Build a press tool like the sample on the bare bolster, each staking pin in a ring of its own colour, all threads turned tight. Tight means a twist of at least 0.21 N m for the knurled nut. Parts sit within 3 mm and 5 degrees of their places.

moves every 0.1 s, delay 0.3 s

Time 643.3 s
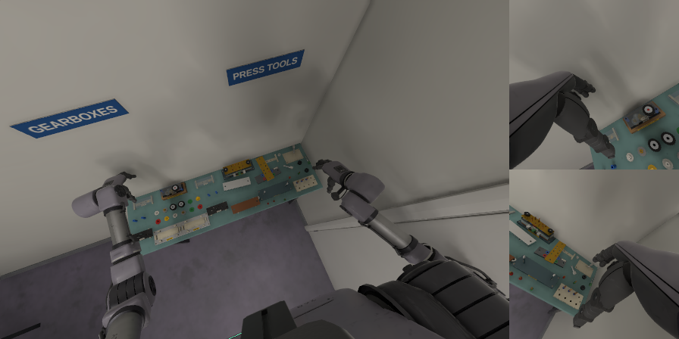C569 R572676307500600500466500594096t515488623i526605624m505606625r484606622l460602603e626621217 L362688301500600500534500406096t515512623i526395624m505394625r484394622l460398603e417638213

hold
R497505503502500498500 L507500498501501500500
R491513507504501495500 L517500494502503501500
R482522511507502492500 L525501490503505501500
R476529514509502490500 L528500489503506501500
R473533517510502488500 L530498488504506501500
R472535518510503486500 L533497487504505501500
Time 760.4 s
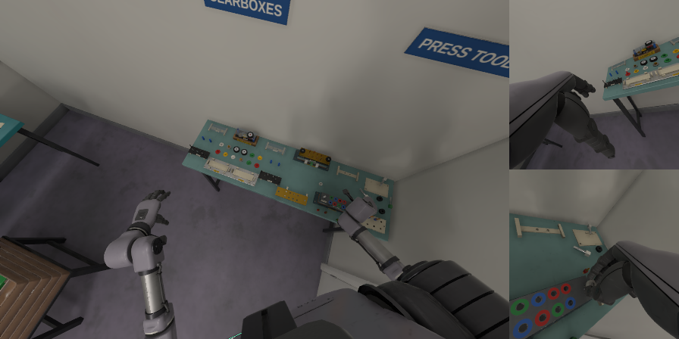C569 R619714284500600499595500532010t515533624i521558625m505558625r488543556l472540551e613633203 L409678277501597523509523403096t515512623i526395624m505394625r484394622l460398603e440651170

R500506500
R500512500
R500514500
R500510500
R500506500
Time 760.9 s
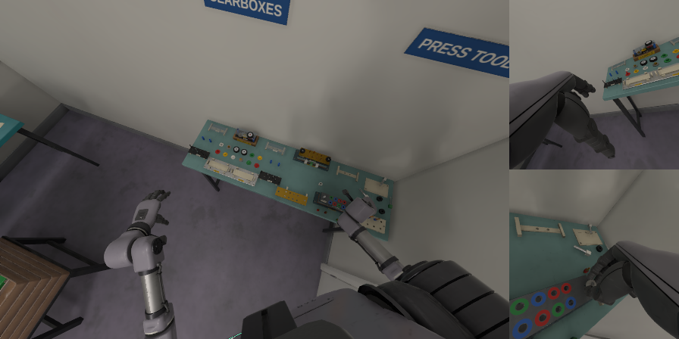C569 R619715284500600498595500532010t515533624i521558625m505558625r488543556l472540551e613633203 L409678277501597523509523403096t515512623i526395624m505394625r484394622l460398603e440651170

hold
hold
Rt502509498i500496499m500496499
Rt501503499i500499499m500499499
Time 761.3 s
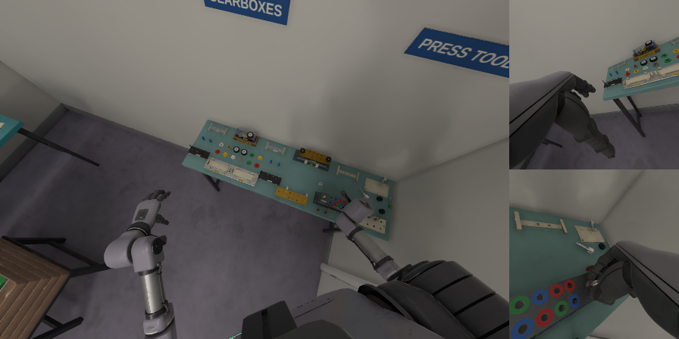C569 R619719284500600499595500532010t515533624i521558625m505558625r488543556l472540551e609635204 L409678277501597523509523403096t515512623i526395624m505394625r484394622l460398603e440651170

Rt500499500i500501500m500501500
hold
Rt500499500i500501500
Rt500499500m500501500
Rt500496500i500503500m500503500
Rt500495500i500505500m500505500
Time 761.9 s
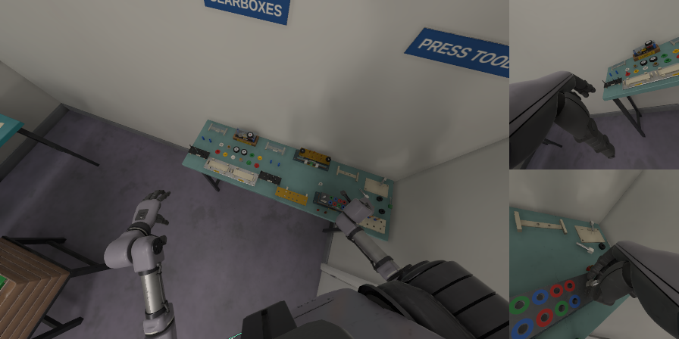C569 R619719284500600499595500532013t515532624i522559625m505560626r488543556l472540551e609635204 L409678277502597523509523403096t515512623i526395624m505394625r484394622l460398603e440651170

Rt500494500i500505500
Ri500505500m500502500
R500499500t500496500
R500494500
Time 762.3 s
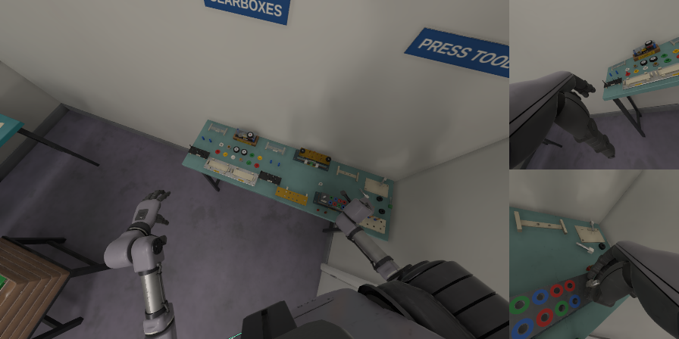C569 R619719284500600499595500532018t515530624i522562625m505563625r488543556l472540551e609635204 L409678277501597523509523403096t515512623i526395624m505394625r484394622l460398603e440651170

R500488500t500500501i500502500r501497511l501498509
R500490500t500506499i500499500m500498499r500497510l501498508
Rt500501500i500500501m500501500r500498508l500499507
Rt500501500i500501500m500501500l500500502
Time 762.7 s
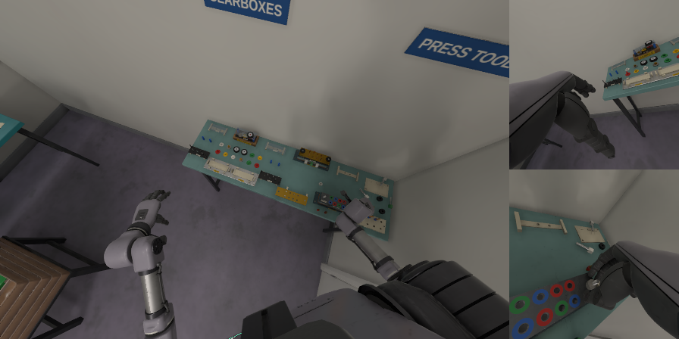C569 R619718284500600499595500532026t515525624i522566625m505565625r488543556l472540551e610635203 L409678277501597523509523403096t515512623i526395624m505394625r484394622l460398603e440651170

Rt500504500i500499500m500499500r500500499
R501498500t500500501m500501500r500500501
R500490501499499500500t500501500m500499500r500500501
R498481503499497500500t500499500m500501500r500500501
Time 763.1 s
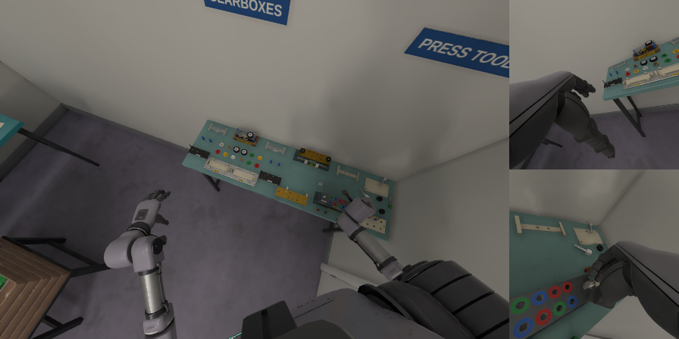C569 R619715284500600499595500532024t515527624i522567625m505565625r489540566l473538560e612634203 L409677277501597523509523403096t515512623i526395624m505394625r484394622l460398603e440651170

R492479509500493500500
R486484516501488500500t500498500i500501500m500502500
R481497521500484500500
R479508523500483500500t500499500
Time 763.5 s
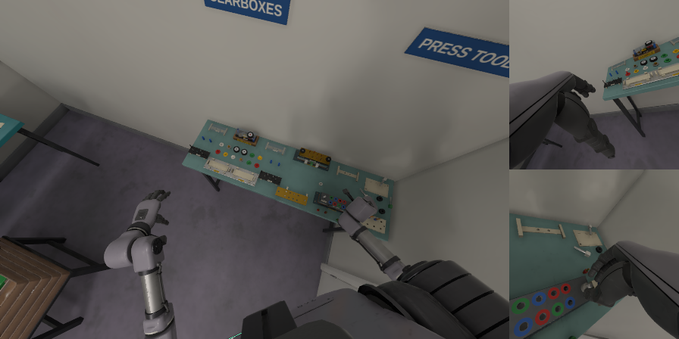C569 R619712285500600498594501533021t515529624i522565625m505564625r489540566l473538560e614632204 L409678277502597523509523403096t515512623i526395624m505394625r484394622l460398603e440651170

R478515524500482501500
R478516524501481501500
R479517525501481500500
R478517524501481500500
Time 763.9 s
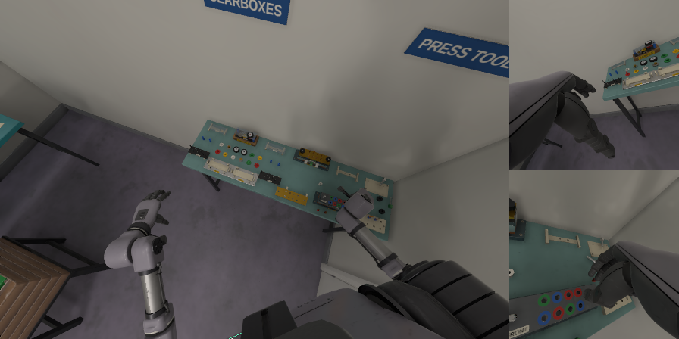C569 R612709292501600498586500552024t515527624i522566625m505566625r489540566l473538560e612634205 L409678277501597523509523403096t515512623i526395624m505394625r484394622l460398603e440651170

R478517524501482501500
R479516523501482501500
R479516524501482501500
R479516524500481500500
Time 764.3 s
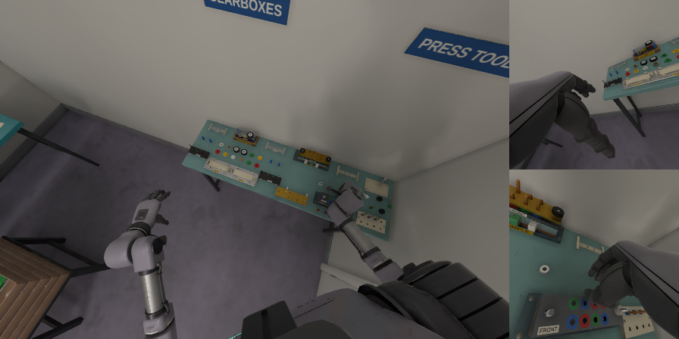C569 R603716303501600499569500572024t515527624i522566625m505566625r489540566l473538560e603642209 L409678277501597523509523403096t515512623i526395624m505394625r484394622l460398603e440651170

R481515522500483500500
R484512518501487501500
R491507510501492501500
hold
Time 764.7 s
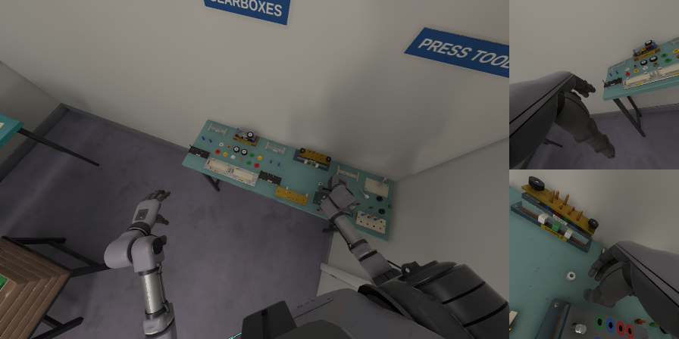C569 R595723312500600499548500588024t515527624i522566625m505566625r489540566l473538560e595647215 L409678277501597523509523403096t515512623i526395624m505394625r484394622l460398603e440651170

R500500500
hold
R499501500
R498507501
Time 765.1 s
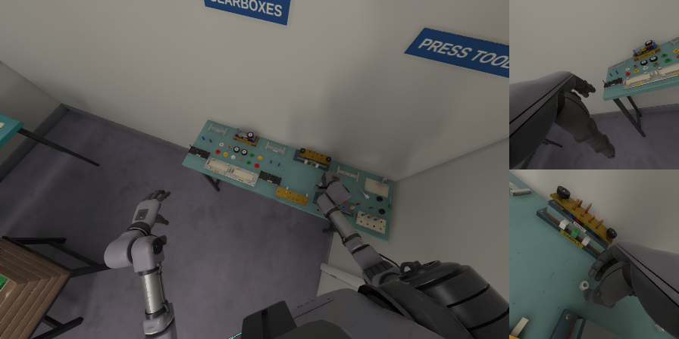C569 R590726317500600500536500593024t515527624i522566625m505566625r489540566l473538560e592648219 L409678277501597523509523403096t515512623i526395624m505394625r484394622l460398603e440651170

R496513501500501500500
R496515501
R498512500
hold
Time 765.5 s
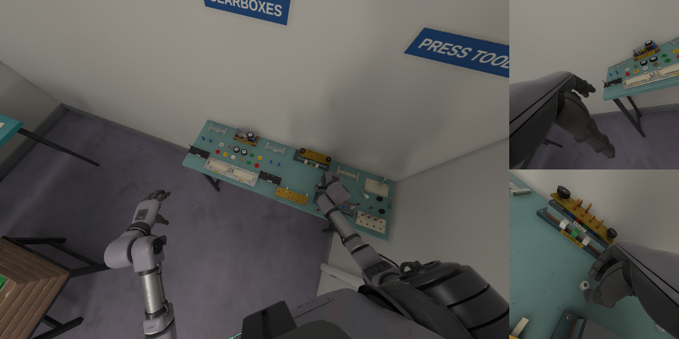C569 R590727317500600500536500593024t515527624i522566625m505566625r489540566l473538560e591649219 L409678277501597523509523403096t515512623i526395624m505394625r484394622l460398603e440651170

hold
R500502499
Rt500503500i500497500m500497500
Rt500505500i500496500m500495500
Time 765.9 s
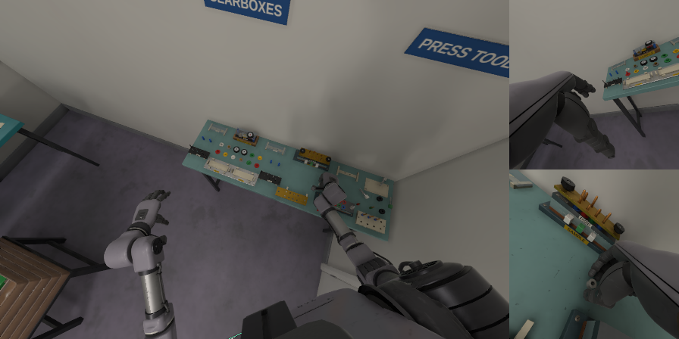C569 R589732318500600500537500593024t515527624i522566625m505566625r489540566l473538560e588650221 L409678277501597523509523403096t515512623i526395624m505394625r484394622l460398603e440651170

Ri500495500
Rt500506500i500495500m500495500
Rt500506500i500495500m500495500
Rt500507499i500495500m500495500
Rt500509499i500495500m500495500
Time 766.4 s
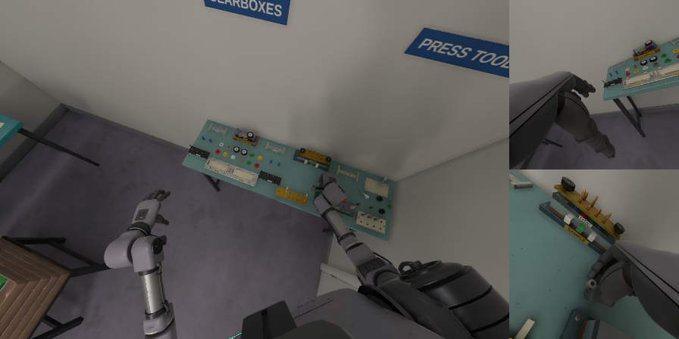C569 R589732318500600500537500593019t515528625i522562625m505562625r489540566l473538560e588650221 L409678277501597523509523403096t515512623i526395624m505394625r484394622l460398603e440651170

Rt500505499i500495500m500499500
Rt501506498i500499499m500499499
Rt501511497i500498498m500497498r500500498l500500499
Rt501515496i500496498m500495498r500500497l500500497
